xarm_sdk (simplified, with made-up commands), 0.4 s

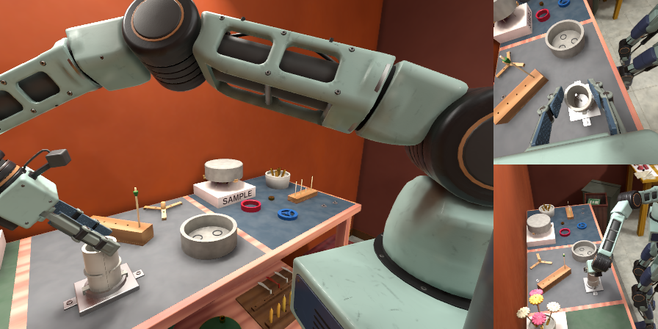R 385 429 119, 22 -59 -77, -94 -34 0, 60. Base. Camera -116 304 389, 91 -33 -26, -34 -94 1
arm.set_servo_cartesian([385.3, 429.0, 119.2, -179.9, -39.3, -69.9])
arm.set_gripper_position(368)
base.move(0.0, 0.0, 0.0)

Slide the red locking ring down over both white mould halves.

arm.set_servo_cartesian([385.4, 429.0, 120.3, -179.7, -39.3, -70.0])
arm.set_gripper_position(452)
base.move(0.0, 0.1, 0.0)
